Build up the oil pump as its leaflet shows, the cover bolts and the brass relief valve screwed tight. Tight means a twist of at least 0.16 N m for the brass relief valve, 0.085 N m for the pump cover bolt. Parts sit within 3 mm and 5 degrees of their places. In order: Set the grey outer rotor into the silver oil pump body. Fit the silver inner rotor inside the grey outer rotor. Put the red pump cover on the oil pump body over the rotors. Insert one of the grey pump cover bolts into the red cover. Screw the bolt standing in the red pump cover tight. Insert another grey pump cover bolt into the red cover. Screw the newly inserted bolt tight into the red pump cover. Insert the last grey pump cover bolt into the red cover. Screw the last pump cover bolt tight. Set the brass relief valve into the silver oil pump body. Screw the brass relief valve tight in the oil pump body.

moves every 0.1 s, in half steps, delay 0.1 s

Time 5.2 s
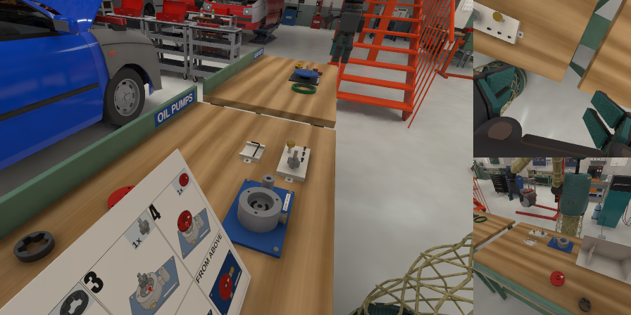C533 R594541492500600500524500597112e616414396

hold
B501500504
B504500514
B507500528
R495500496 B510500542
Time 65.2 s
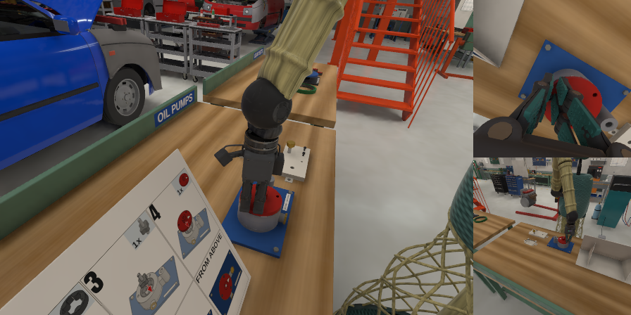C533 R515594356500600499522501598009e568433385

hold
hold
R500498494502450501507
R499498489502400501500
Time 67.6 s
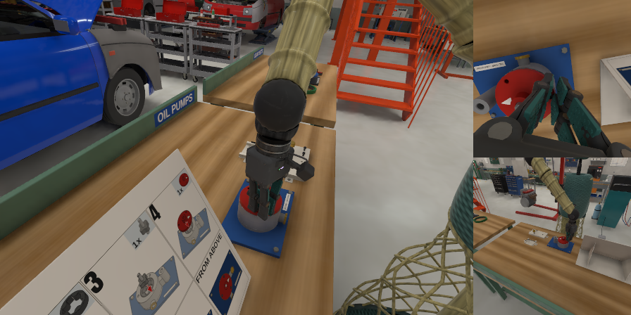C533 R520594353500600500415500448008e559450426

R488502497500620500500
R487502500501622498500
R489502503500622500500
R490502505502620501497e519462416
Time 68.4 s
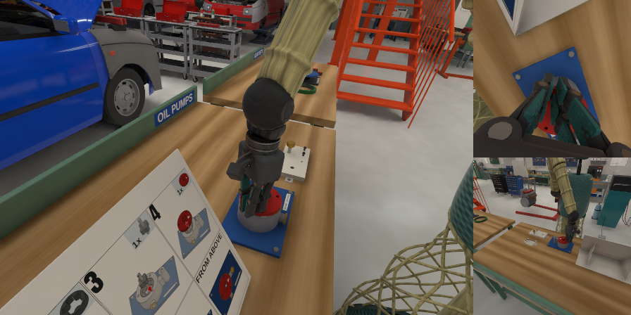C533 R515594355500600499468501595008e566435394

R499502510502596501500
R499502504502548501500
R499502502502514501500
hold
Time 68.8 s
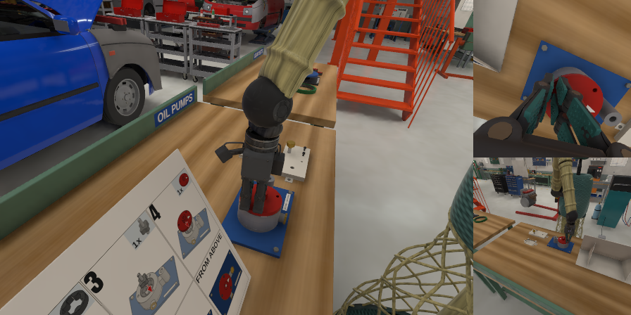C533 R515594356500600499523501597008e569433386

hold
R500502494502448501508
R499502489502398501500
R501502488500382500500
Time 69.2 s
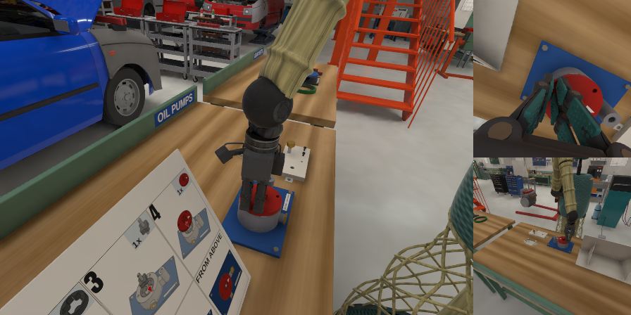C533 R515594355500600500498500600012e567434391

R503500488500382500500e478526581
R508500488500382500500
R509500490498382499500
R511500493498382499500
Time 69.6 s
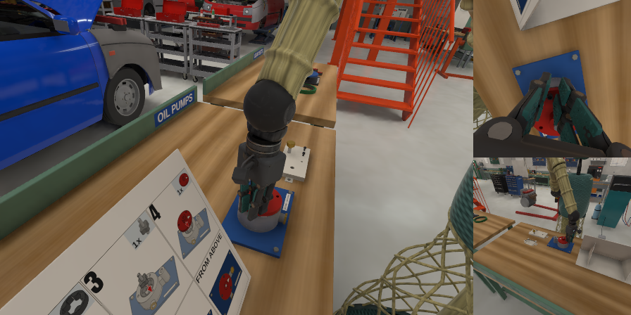C533 R517594353500600501421500561016e562441408

R511500497499382502500
R513500500499382502500e486542577
R515500500500382500500e486548581
R511500505500386500500
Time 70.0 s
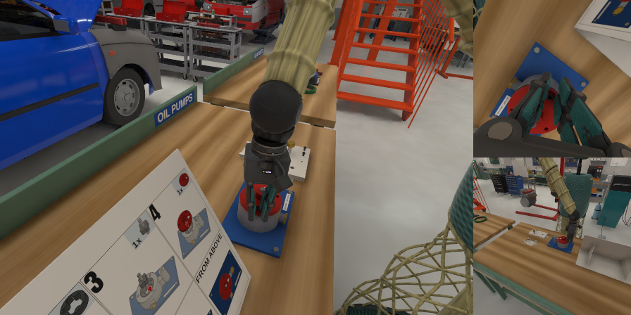C533 R519594352500600500403500476016e559450425

R510500507500388500500
R510500507500390500500e494544563
R508500509500394500490e494544561
R503500509500422500500
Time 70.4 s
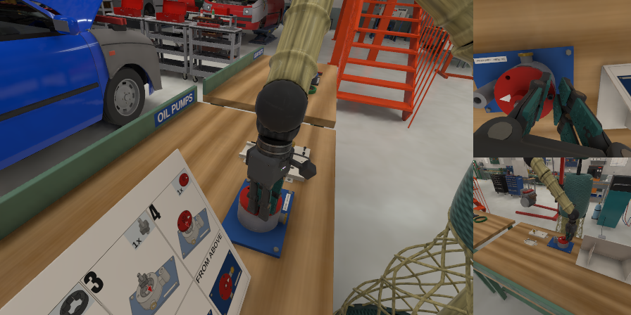C533 R521594354499600500453500412016e558459438

R501500504500466500500
R501500498501524498500
R498500493501576498500
R495500490500604500500e505462449
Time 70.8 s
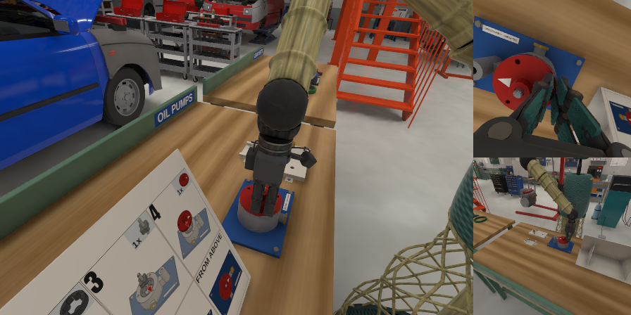C533 R521594354500600500461500408008e558457436

R492502491500614500500e504460443
R492502493500616500497e507458435
R489502495502618499497e508456429
R488502499502620499497
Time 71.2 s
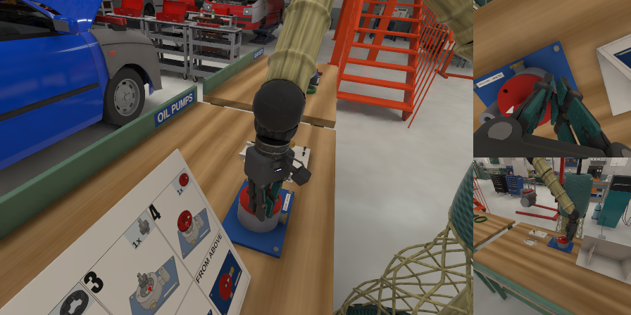C533 R519594352500600500405500468008e559449424

R487502500500620500497
R489502503502620501500
R490502505502620501500e517462415
R491502508502618501500
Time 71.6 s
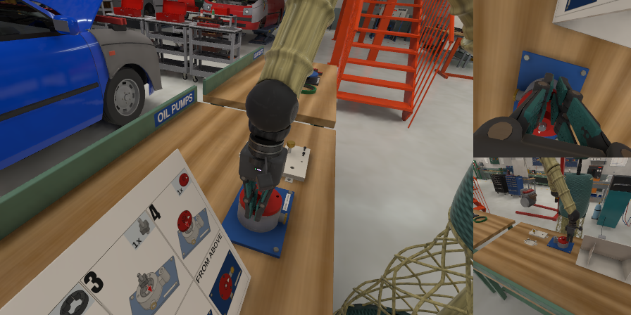C533 R517594353501600500416501554008e563440407

R493502510502618501500
R497502512502618501500
R499502512502620501500
R501502511502596501500
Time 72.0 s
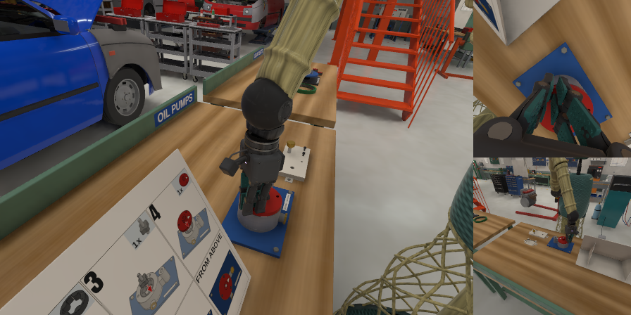C533 R515594355500600499490501599008e567434391

R501502504502550501500
hold
hold
R500502494502448501508e489510530
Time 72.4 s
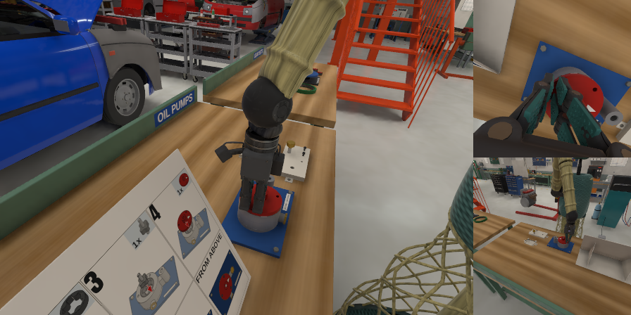C533 R515594356500600499524501597008e568433386

R501502488502400501500
R503502488500382500500
R503500490500380500500
R505500489500380500500e479532584
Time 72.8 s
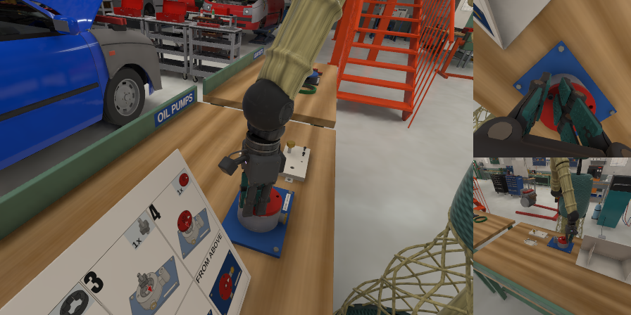C533 R516594354500600500455500589016e564437400

R510500488500382500500e479536586
R511500493498382499500
R511500497498384499500
R513500500499384502500
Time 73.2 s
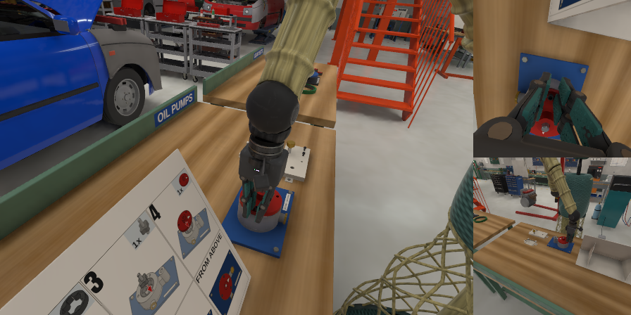C533 R518594352500600500402500521016e560446418

R512500501499382502500e489544572
R513500504500384500500e489548574
R510500509500388500500e493546567
R508500509500390500500e495542559
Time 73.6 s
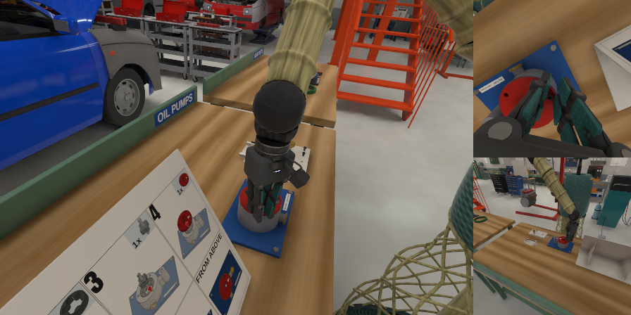C533 R520594353500600500422500438016e558455433

R508500509500392500490e497542553
R505500506500424500500
R501502502500466500486
R501500498501522498500
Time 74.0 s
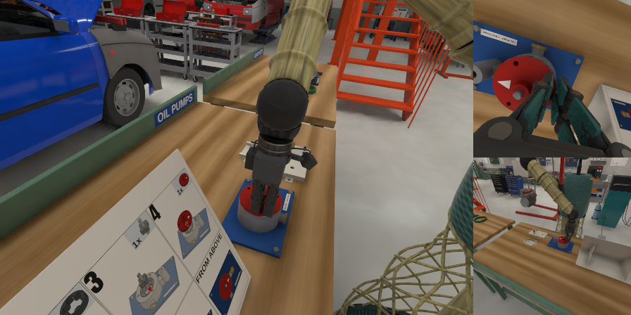C533 R521594354499600500475500403008e558461440

R498500493501574498500e501476467
R495502490500602500500
R492502491500610500500e504460445
R492502493500610500500e504460443
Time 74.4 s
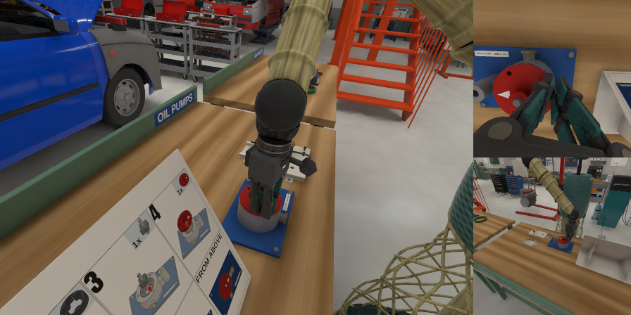C533 R520594353500600500429500430008e558454431

R491502495502608501500e506460437
R490502497502606501500e509460434
R490502499500606500500e512460431
R489502503500608500500e513460427
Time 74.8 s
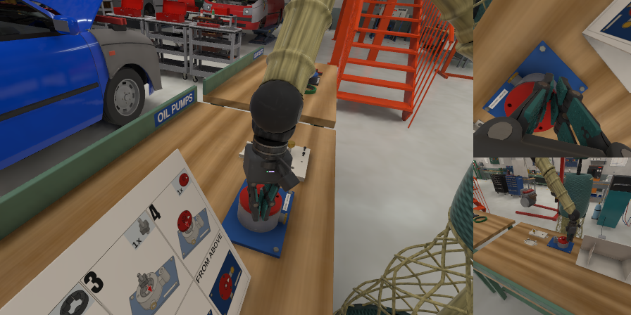C533 R518594352500600500400500503008e560446419

R491502503502608501500e514462425
R492502506502608501500e517464422
R493502508502606501500
R495502509502606499500
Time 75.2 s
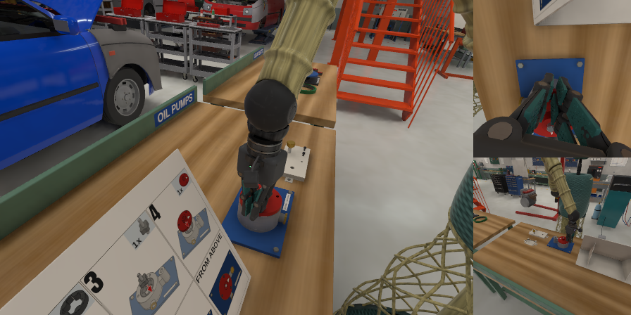C533 R516594353500600499434501575008e564439404

R497502510502606499500
R498502508502588501500
R500502506502564501500
R501502504502550501500
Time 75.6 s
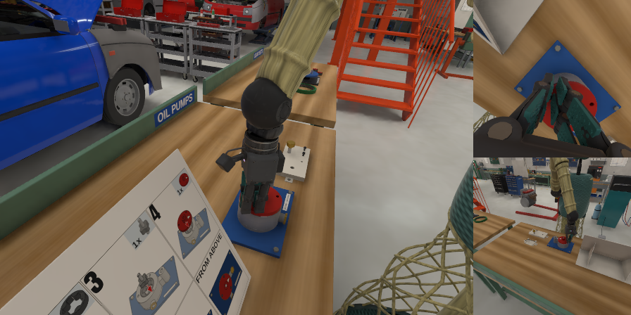C533 R515594355500600499498501600008e567434391

R501502504502546501500
R501502504502546501500e507494471
R501502504500546500500
R501502502500532500500
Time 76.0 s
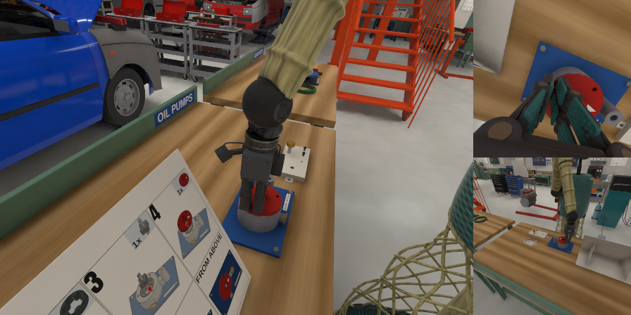C533 R515594356500600500532500595008e569433386

R500502500500514500500
R500502500
hold
R500502500500500500510
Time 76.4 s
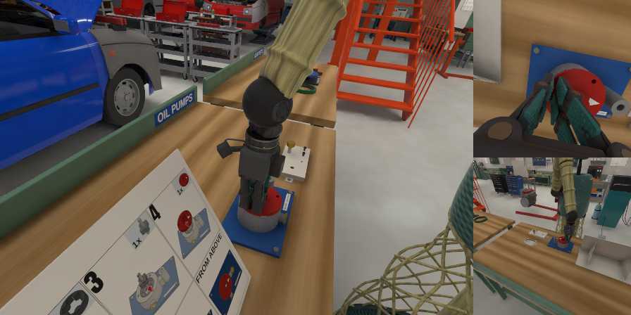C533 R515594357500600500542500591008e569433385

R500502500500500500508
hold
hold
hold
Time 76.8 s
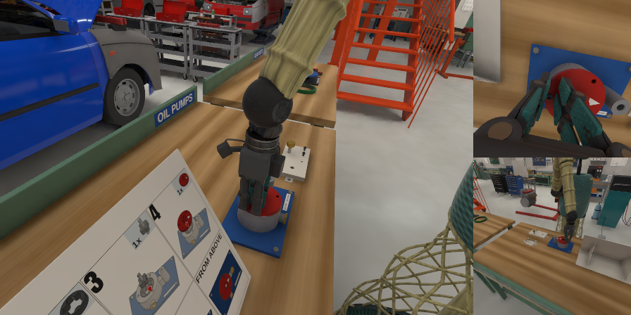C533 R516594357500600500542500591016e569433384

R500500500500500500500
R500498500
R501484498
R500464500500500500510
R516448524
R537444553500498500500
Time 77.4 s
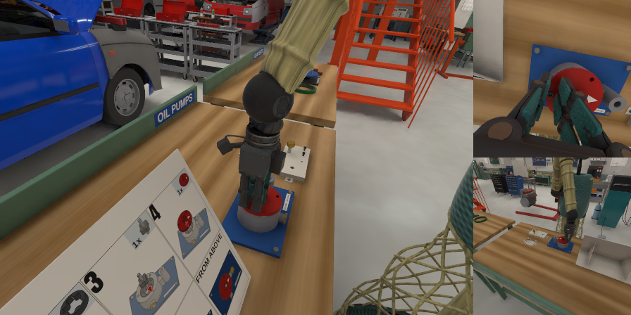C533 R516589357500600500542500591025e574428387

R553462580500496500500
R565488598500496500500
R569508604501496498500
R569514604501496498500
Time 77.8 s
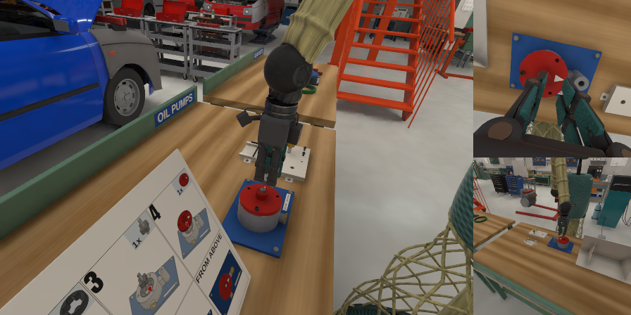C533 R528583376499600499540501592026e583420400

R569514604502496499500e527488564
R571512605502496499500e527490564
R569514604500496500500e528490560
R567514603502494501500e529492559
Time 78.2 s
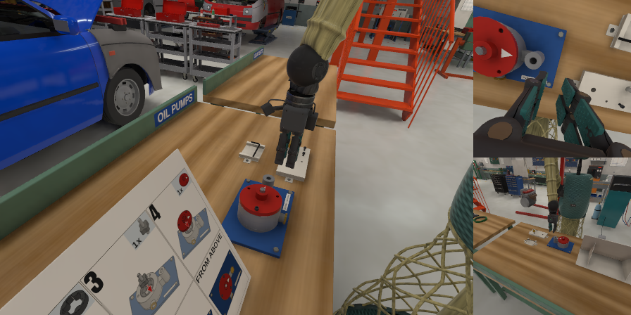C533 R543586398500600499537501593026e589418415

R569514604e529496559
R571514605502496499500e529498559
R569516604502496499500e527502556
R567520603502496499500e523506555
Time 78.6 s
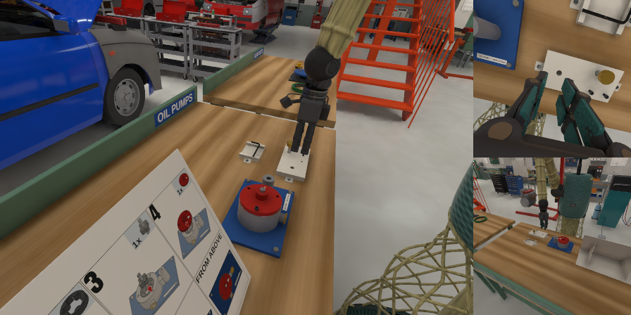C533 R558589421500600499534501594026e596418430

R556532585502496499500
R539546559
R519546533
R507536512
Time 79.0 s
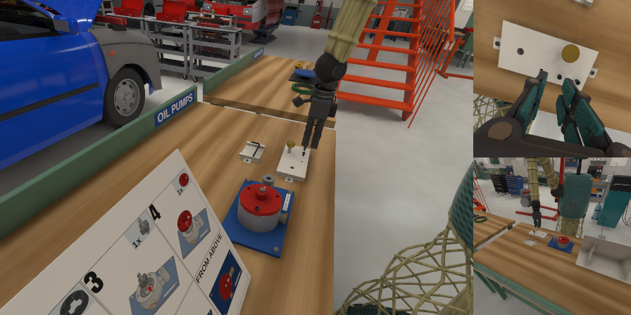C533 R569597437500600499532501595026e593423438

R501518502
R500506500
hold
hold
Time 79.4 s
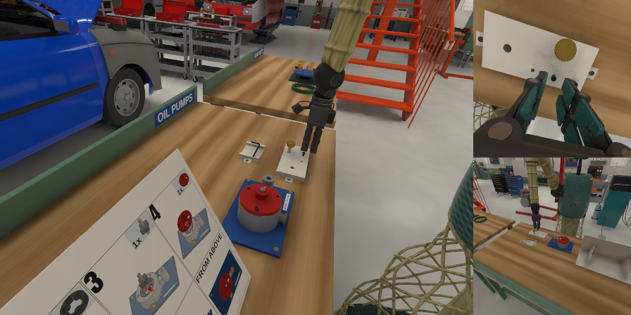C533 R569601438500600500532500595026e589425436

hold
R501512498500500500492
R501524496
R501526498
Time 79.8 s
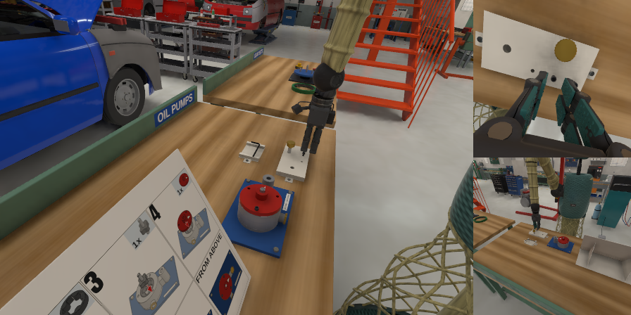C533 R569603437500600500532500595018e586427435

R500520500
R500510500
hold
hold
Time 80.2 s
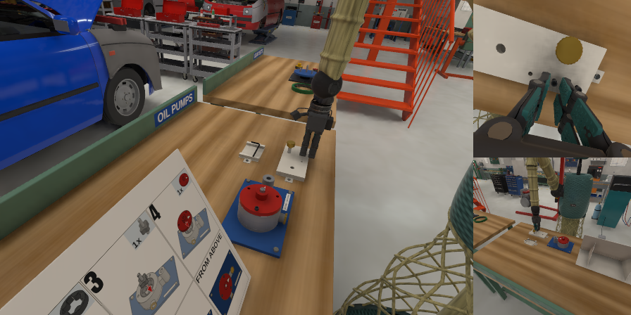C533 R569606437500600500532500595018e582429434

R501500498500500500482
hold
hold
hold
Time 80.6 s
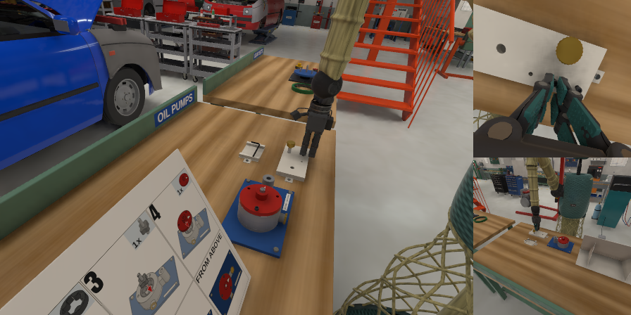C533 R569606437500600500532500595008e582429434

hold
hold
R500478500
R498454493500494500500
R481438465500466500500
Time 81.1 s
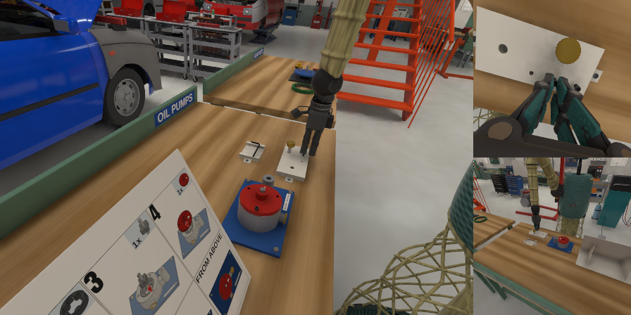C533 R569602437500600500530500595008e588425435

R463440435500436500500
R448454414500416500500
R444472406498408499500e510500515
R445482404498406499500e496514528
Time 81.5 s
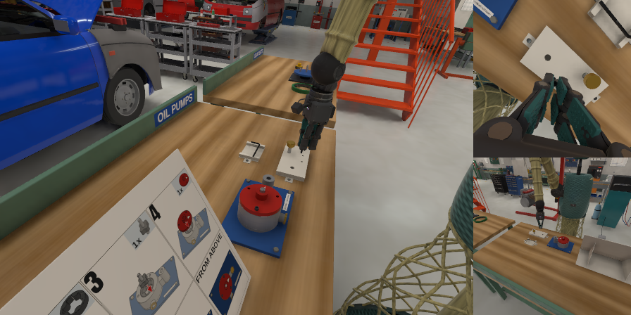C533 R559591420500600501473499596008e595420434

R446484407498406499500e489524536
R445482404498404501500e482530540
R444482402498406501500e473536542
R445482404498406501500e464542535
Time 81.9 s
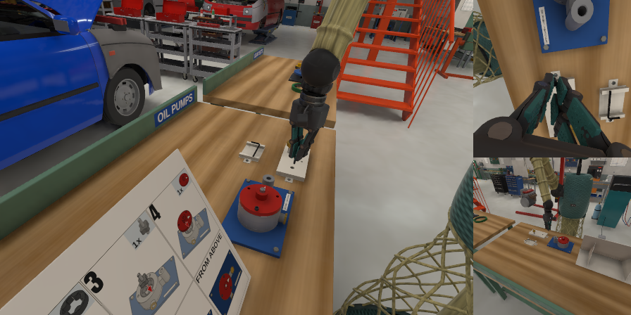C533 R548588399500600501416500555008e590426440

R444484406498406499500e460548530
R445484404498406499500e454550522
R446486407498408499500e449550512
R455494420498420501500e449546504
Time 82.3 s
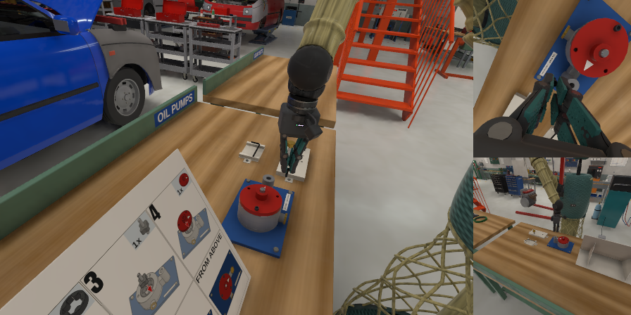C533 R536584379500600501401500487008e580436444

R465506435498436501500
R480518463498464501500
R494524486498488499500
R501516498
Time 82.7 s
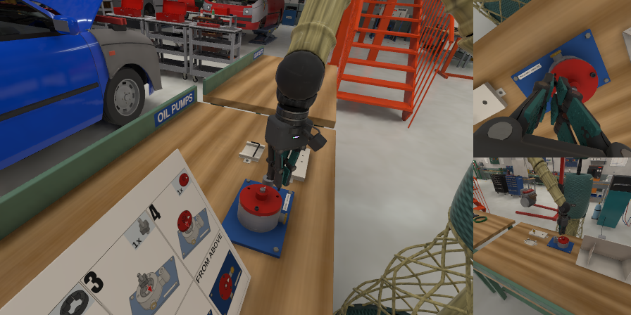C533 R531587370500600500409500458008e572442442

hold
hold
hold
R500502500
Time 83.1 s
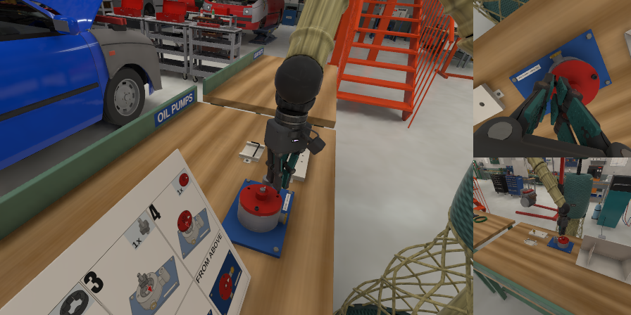C533 R531587370500600500409500458008e572443442

R500504500
R501508498
R501510498
R501510498
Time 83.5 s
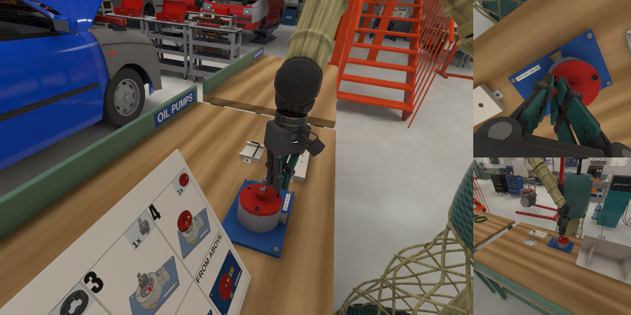C533 R530589370500600500409500458008e571443441

R501510498
R500510500
R500510500
R501510498
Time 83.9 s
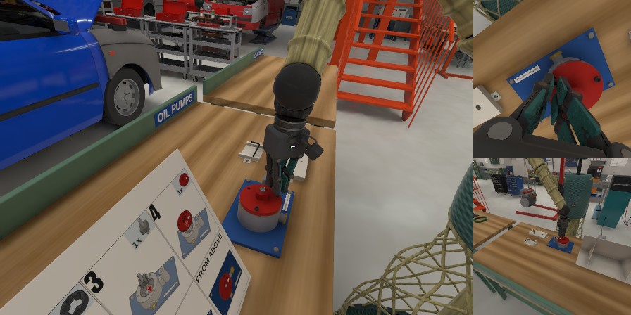C533 R530591370500600500409500458008e570444440

R501510498
R500508500
R500506500
R500506500
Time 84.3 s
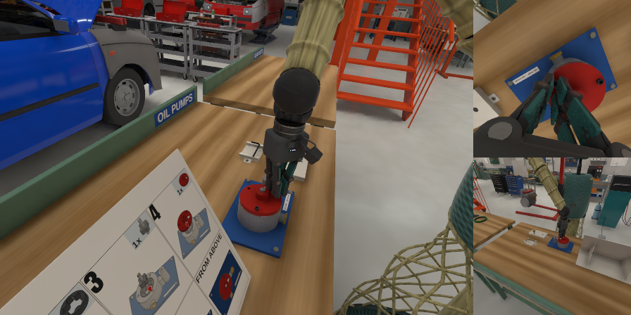C533 R531593370500600500409500458008e569445439

R500500500
hold
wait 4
R500500500500508500500
R504500501500546500500
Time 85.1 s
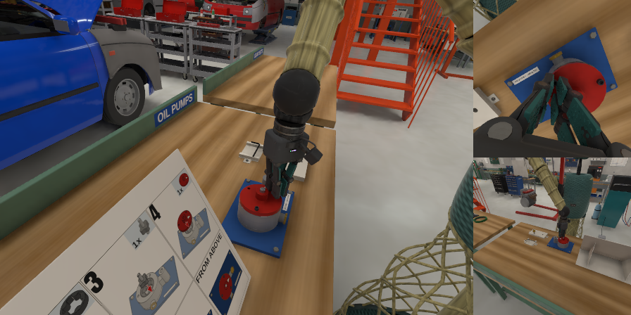C533 R531593370500600500409500459008e569445439

R510500503502588501500
R512500501502608501500e513450420
R511500497502612499500
R510500495501612498500
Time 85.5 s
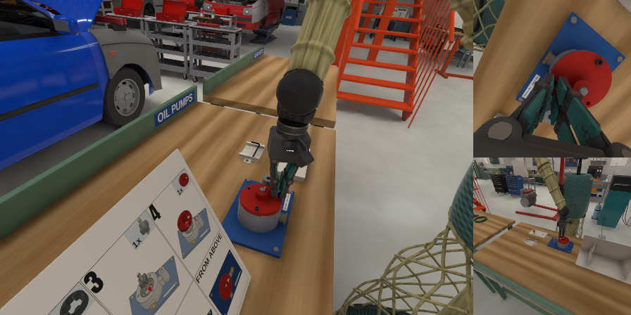C533 R533593370499600499402500522008e571435424

R511500493501610498500
R507500492502612499500
R505500489502612499500
R503500488500610500500e510482415
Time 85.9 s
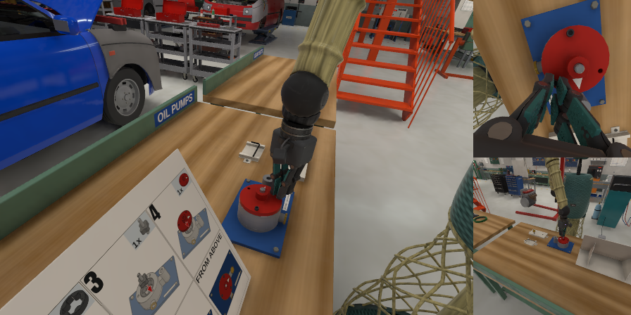C533 R535593369500600500452500588008e574427402

R501500488500610500500e510486424
R500502487500610500500e510490424
R495502488500612500500
R493502488500612500500
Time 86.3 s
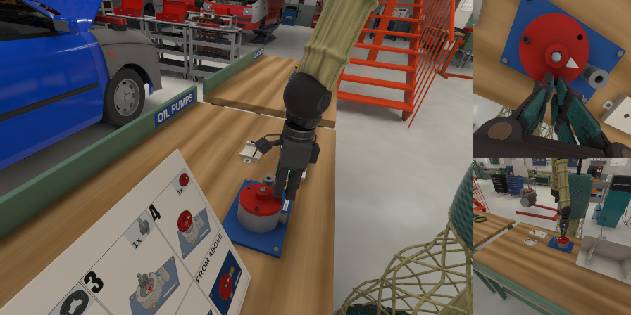C533 R535593366500600500533500594008e577425386

R493502489500610500500
R490502491500610500500
R490502493500604500500
R493502496500564500500
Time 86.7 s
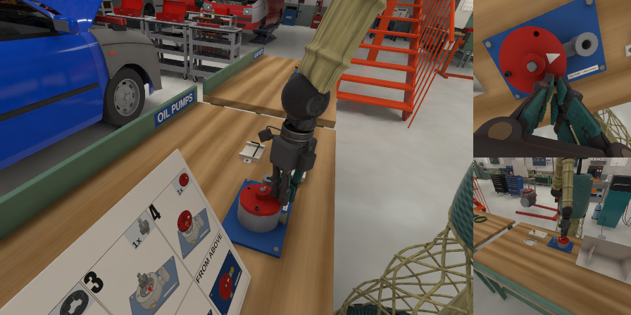C533 R533593365500600500592500538008e579425371

hold
R498502499500502500500
hold
R501502498500490500510
